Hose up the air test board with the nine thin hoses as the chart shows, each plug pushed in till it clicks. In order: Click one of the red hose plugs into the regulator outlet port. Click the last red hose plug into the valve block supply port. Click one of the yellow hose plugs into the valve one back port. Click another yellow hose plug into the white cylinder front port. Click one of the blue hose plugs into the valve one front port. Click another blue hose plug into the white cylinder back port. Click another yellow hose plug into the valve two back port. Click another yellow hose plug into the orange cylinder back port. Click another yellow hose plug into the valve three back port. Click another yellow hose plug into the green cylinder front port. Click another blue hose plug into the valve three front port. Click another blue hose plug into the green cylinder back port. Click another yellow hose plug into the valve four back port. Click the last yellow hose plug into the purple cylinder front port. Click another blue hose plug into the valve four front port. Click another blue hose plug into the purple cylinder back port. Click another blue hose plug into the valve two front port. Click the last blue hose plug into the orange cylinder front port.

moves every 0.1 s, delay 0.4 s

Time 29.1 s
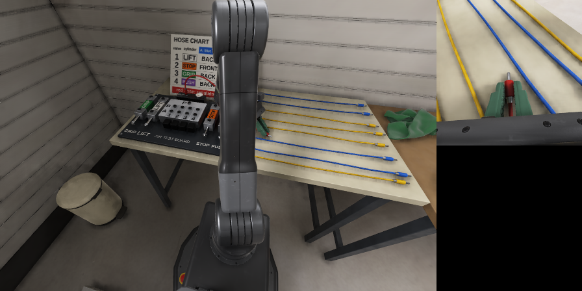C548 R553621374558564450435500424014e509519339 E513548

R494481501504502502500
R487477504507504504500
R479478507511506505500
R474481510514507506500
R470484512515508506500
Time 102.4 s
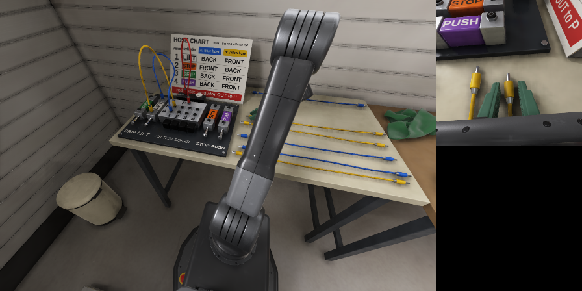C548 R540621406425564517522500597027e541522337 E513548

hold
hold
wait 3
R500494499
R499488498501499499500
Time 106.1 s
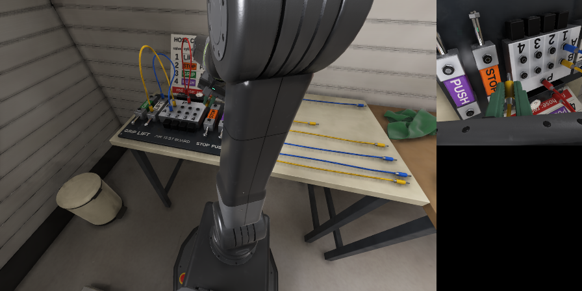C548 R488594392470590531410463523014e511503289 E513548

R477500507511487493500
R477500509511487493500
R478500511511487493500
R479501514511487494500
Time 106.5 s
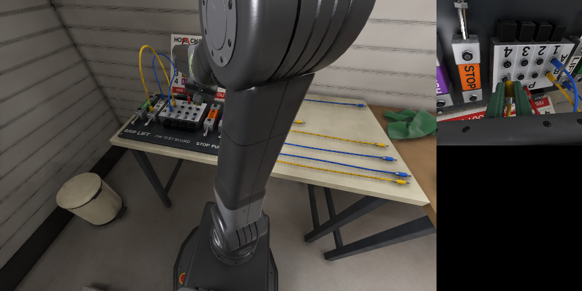C548 R477594393475589539404473500014e510503288 E513548

R481503518511488495500
R484504522511488496500
R488508519509490497500
R493511514507494498500
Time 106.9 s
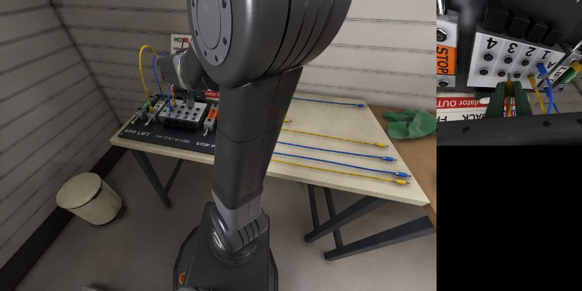C548 R467594397476584548404486476014e508503291 E513548

R497510508504497499500
R499508502
hold
R501500499
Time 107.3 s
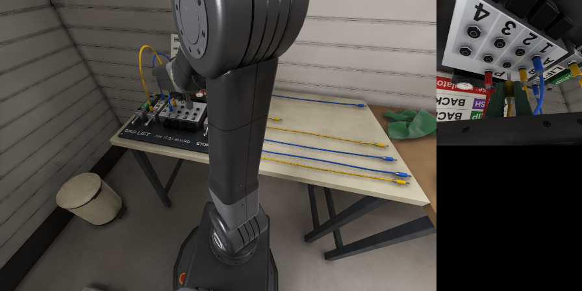C548 R459596406472578556409497459014e503504298 E513548

hold
hold
hold
hold
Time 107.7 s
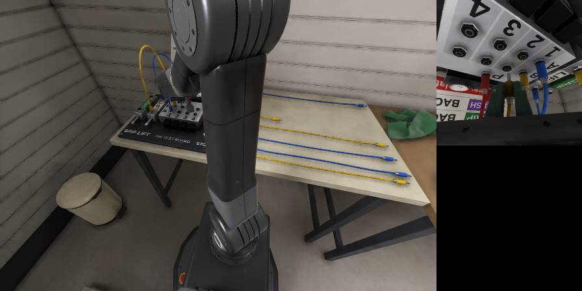C548 R458600408472576558410500456014e501505301 E513548

R501500500
R502500500
hold
hold
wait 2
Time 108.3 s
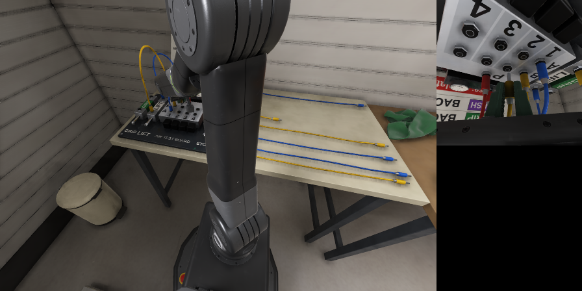C548 R458600408472577558410500456014e501505301 E513548

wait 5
R501501500
R501503500
R501505500
R501505499
R501505499
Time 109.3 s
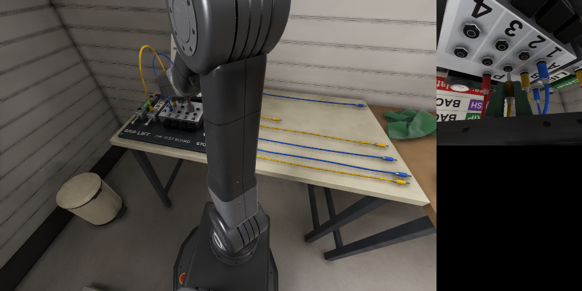C548 R459600408472577558410500456014e501505301 E513548

R500505500
R500506500500500499500
R500507500
R500508500
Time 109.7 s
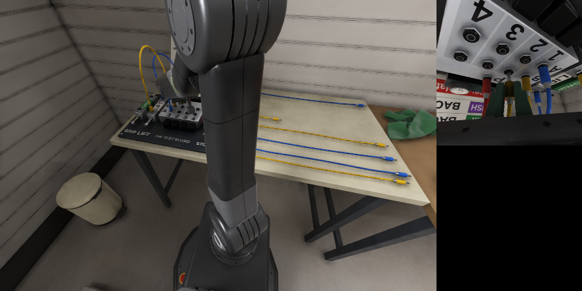C548 R459602408472577558410500456014e501505302 E513548

R500507500
R500509500
R500510501498499499500
R500512501
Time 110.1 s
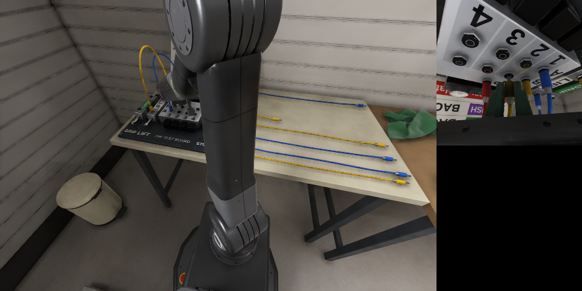C548 R459604408472577558410501456014e500506304 E513548

R501514501
R501513501
R500500501499500499500
hold
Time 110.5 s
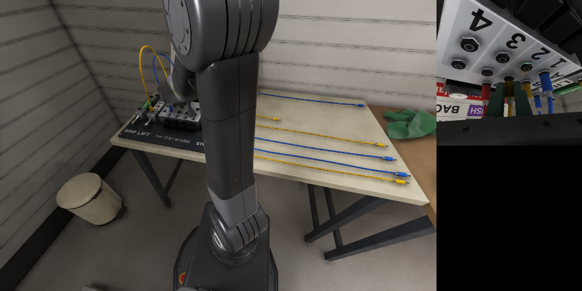C548 R458605409471576558410500455014e499506305 E513548

hold
hold
hold
hold
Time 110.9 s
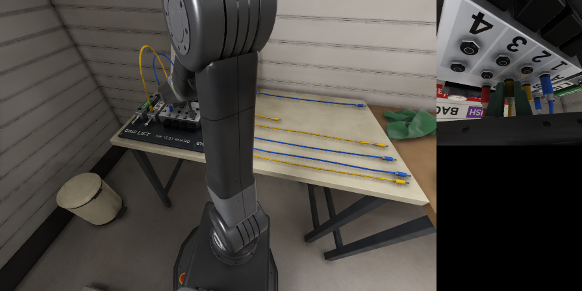C548 R459606408472577558411501455014e499506304 E513548

R501500500499500500513
hold
R501500499
hold
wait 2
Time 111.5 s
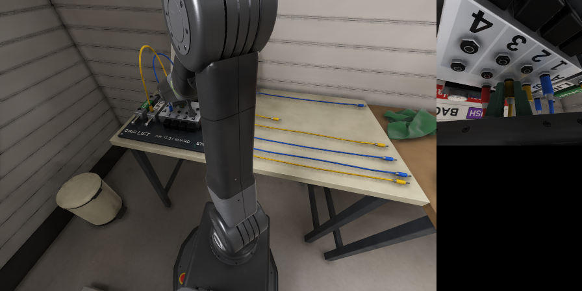C548 R459606408472577557411500455014e499506304 E513548

R503497496
R505494491
R510490481498499498500
R514489473495498495500
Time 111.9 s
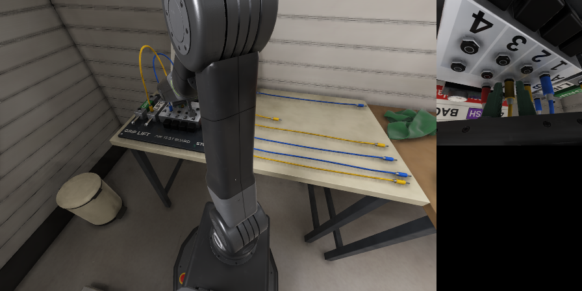C548 R459606408472577557411500455027e499506304 E513548

R518490468492496492500
R522492468489495489500
R527493471488495488500
R532493476488494487500
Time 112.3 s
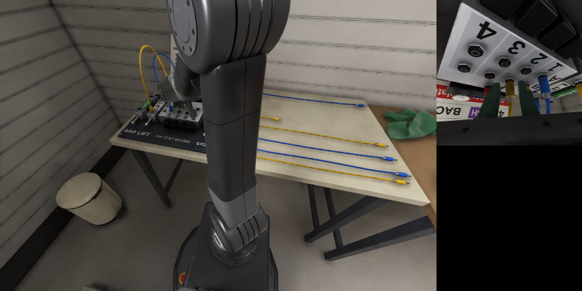C548 R462603402473579555411501454027e504504297 E513548

R536494480487494486500
R540495484488494485500
R544496489488494485500
R548497492488495485500
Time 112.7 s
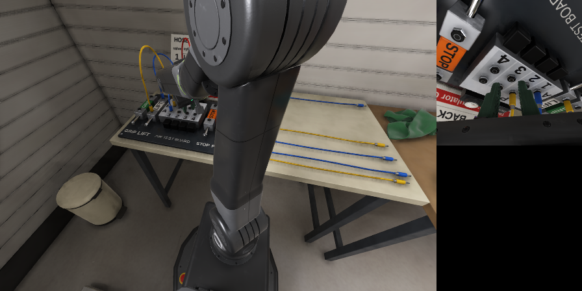C548 R472600389483590540415507447027e509503288 E513548

R552499495488496485500
R555500498488496485500
R557500502488495485500
R558501505488495486500
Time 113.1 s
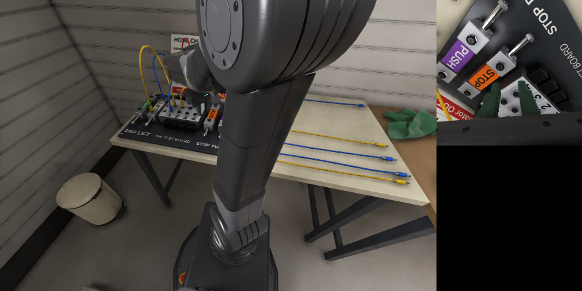C548 R490597383500598522423514438027e510503288 E513548

R557502508487495487500
R555502510486493487500
R551503512487492488500
R547503514488492488500
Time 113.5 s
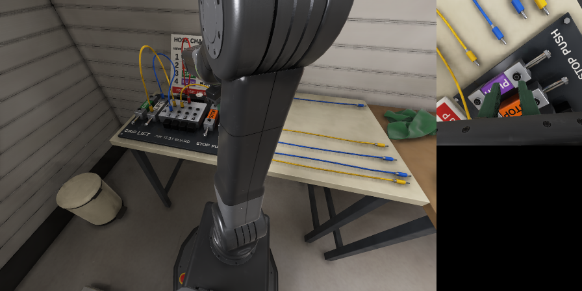C548 R511597382518598507430518430027e509503293 E513548

R543503516488491488500
R539504518488490488500
R534505520489489488500
R528507522489489487500
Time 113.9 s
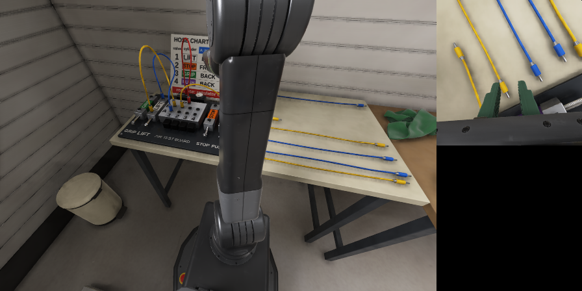C548 R537598386537592489442513419027e509507311 E513548

R521510523490489487500
R515515522492489487500
R511518516493490488500
R509520509495491491500
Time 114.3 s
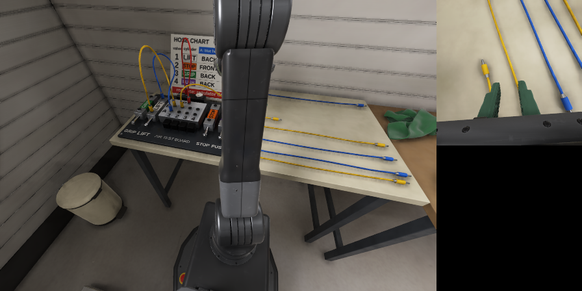C548 R553600394555581480457507410027e510513327 E513548

R508516503497494494500
R506510499
R503504499
hold
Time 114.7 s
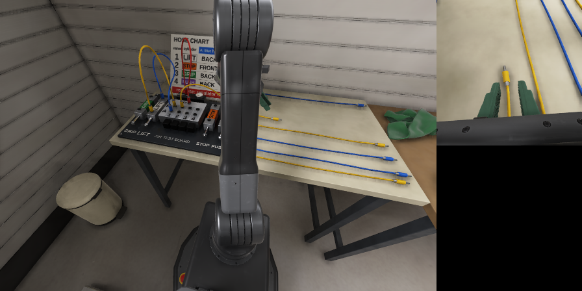C548 R558606402570569479471501404027e510518337 E513548

hold
R500500499
hold
hold
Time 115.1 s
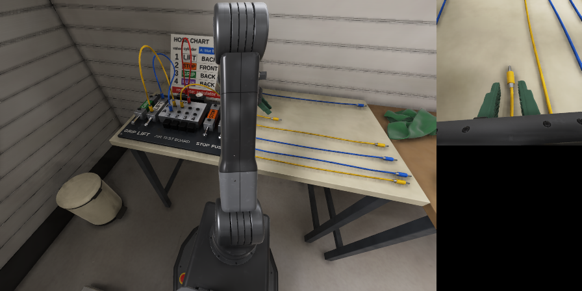C548 R561611403574564481476500403027e510520341 E513548

R500500499
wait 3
R507503496
R514508494500499500500
R518511494
R518512494500499500500
R512512495
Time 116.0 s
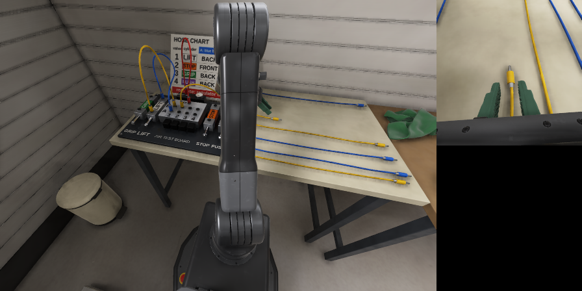C548 R561612403574564481476500403027e510520341 E513548

R506510497
R503508498
R503506499
R501503499
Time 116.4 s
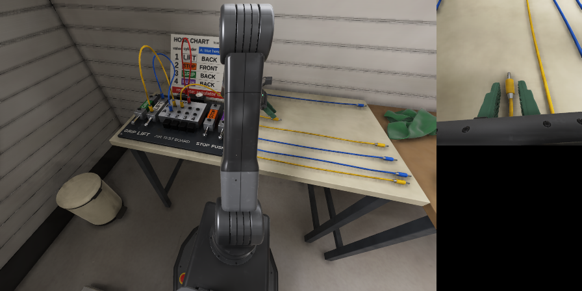C548 R568616401574564482477500403027e513521342 E513548

hold
R500499499
R500499499500500500474
hold
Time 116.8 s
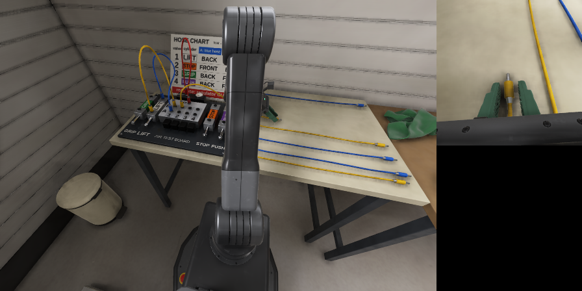C548 R570621400574564482477500403027e514522344 E513548

hold
hold
hold
hold
hold
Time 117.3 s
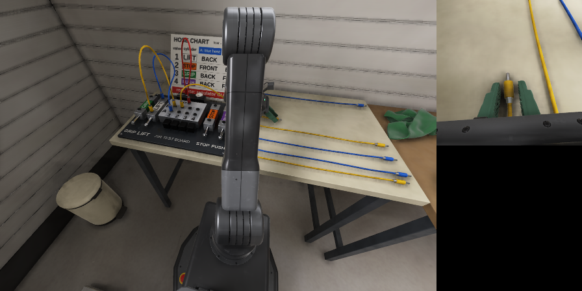C548 R570621400574564482477499403023e514522344 E513548

hold
R500494499501500500500
R499488499502501501500
R495482500503503504500
R490479501505505507500
R483480501509508509500
R478483502511510511500
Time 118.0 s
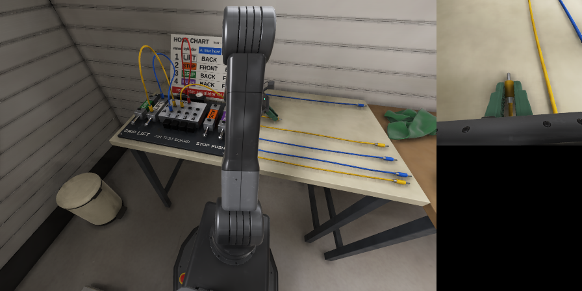C548 R570619400574565483477500403014e514522343 E513548

R474485503511510511500
R473487504512510511500
R473488503513510510500
R472488503513509510500
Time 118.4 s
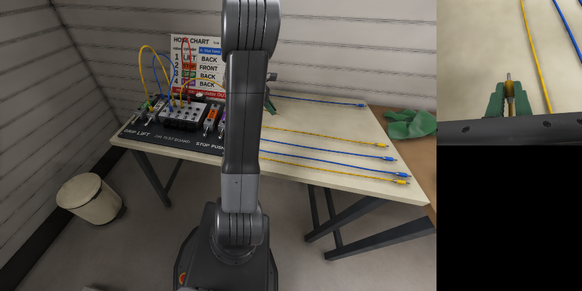C548 R563610401563576484465509407014e513516334 E513548

R471488503513509510500
R472488503512510510500
R472488503512510511500
R471489503513509511500
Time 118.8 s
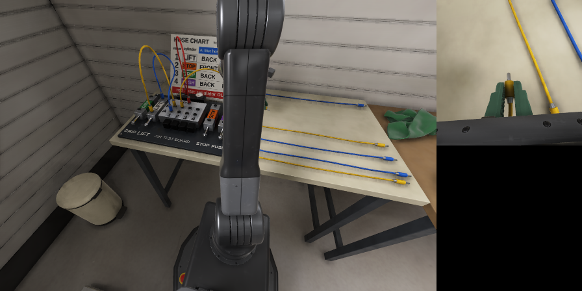C548 R551605403548587491450520416014e511512327 E513548

R471489502513509511500
R472489502512510511500
R473490502511510512500
R473491502511509512500
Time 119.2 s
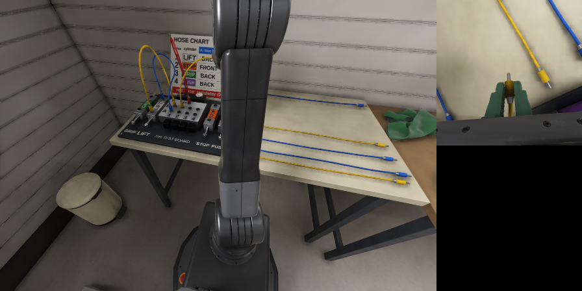C548 R539600405535594501436525427014e510510321 E513548

R473492502511509512500
R474493502511510512500
R475494503511510512500
R475494503512509512500
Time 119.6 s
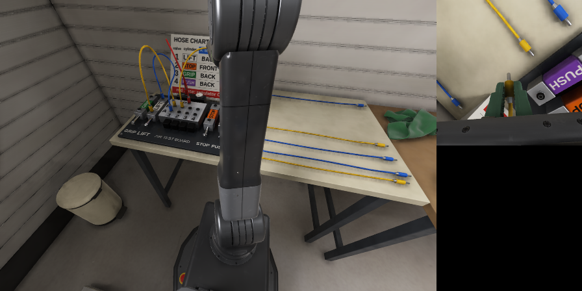C548 R527596406520597515422525443014e509507312 E513548

R476496502512509512500
R476496502512509511500
R476497502512509511500
R477498502513509511500
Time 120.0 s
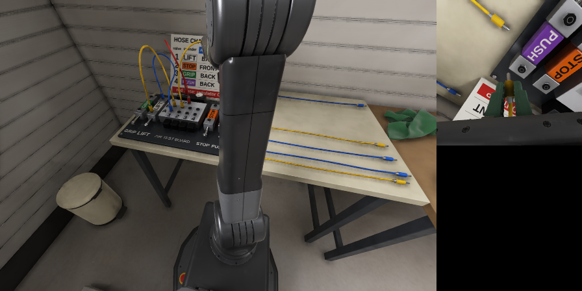C548 R514593408505595532409517461014e509505303 E513548

R480502502513509510500
R483506502513508508500
R488511502511507506500
R493515501508505504500
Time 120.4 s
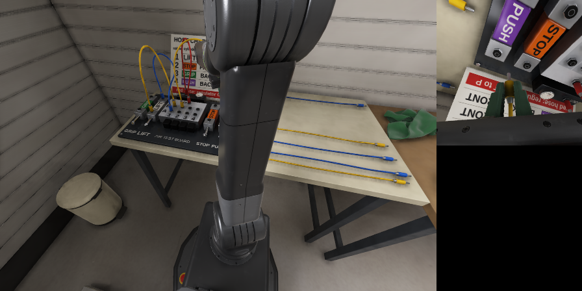C548 R503592409495587549403507478014e509504296 E513548

R497514500505502503500
R499510499
R500505499500500500500
hold
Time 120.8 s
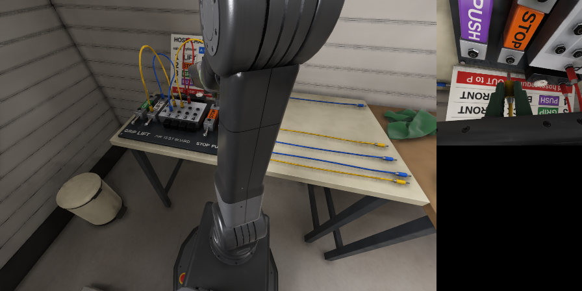C548 R498597410494577563401501489014e509504295 E513548

hold
hold
hold
R501499500
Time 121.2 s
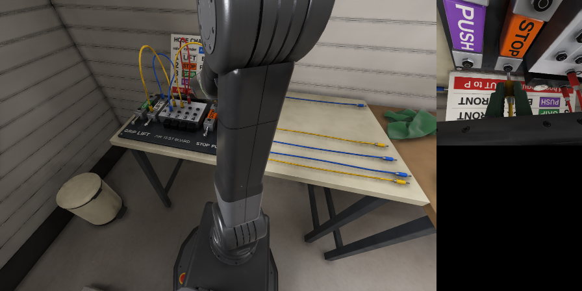C548 R497600410493576564401500489014e508504296 E513548

R501498500
hold
hold
hold
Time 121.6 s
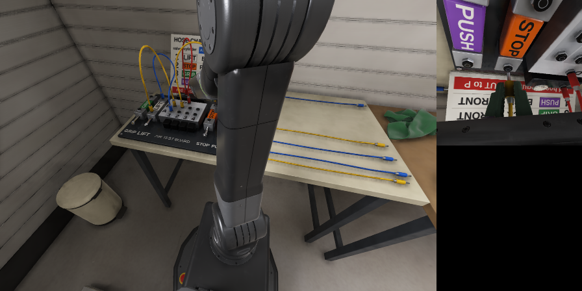C548 R497600410493576564401500489014e508504296 E513548

hold
R501501500
R500504500
R500505500
R500505500
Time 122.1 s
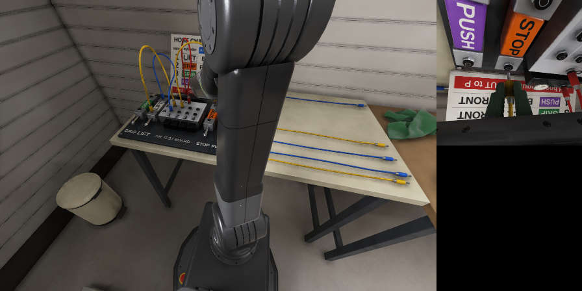C548 R497599410493576564401500489014e508504296 E513548

R500505500
R500505500
R501506500
R500507500
